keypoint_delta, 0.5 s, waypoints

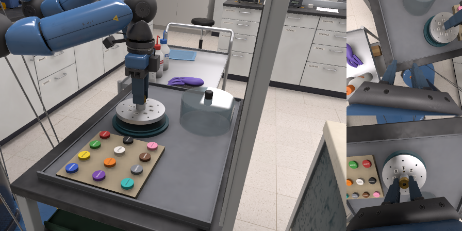R -67 327 663, 0 100 0, 19 0 98, 26. L -102 259 899, 26 94 -23, -66 0 -75, 40. Base. Camera 417, 3 50 87, 100 -6 0

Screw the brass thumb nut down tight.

R501500499473500537527500463 L501501500 B500500500
